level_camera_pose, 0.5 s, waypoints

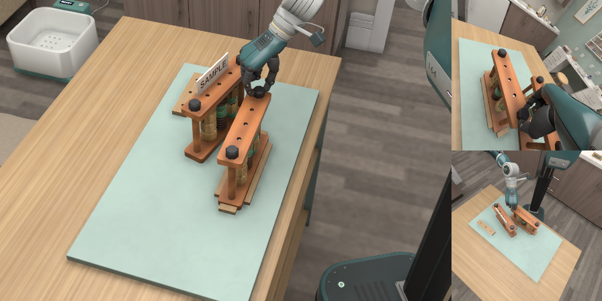R 74 871 1034, 0 100 0, -91 0 -41, 13, tips 15 27 125, 15 65 125, 6 45 70, -10 42 62, -21 40 56. Base. Camera 1064, 0 72 69, 100 0 0
R519718508500600500409500459013t500500500i500500500m500500500r500500500l500500500 B500500500

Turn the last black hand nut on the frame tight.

R519718508501600500409501459015t486500500i513501500m500500499r500500499
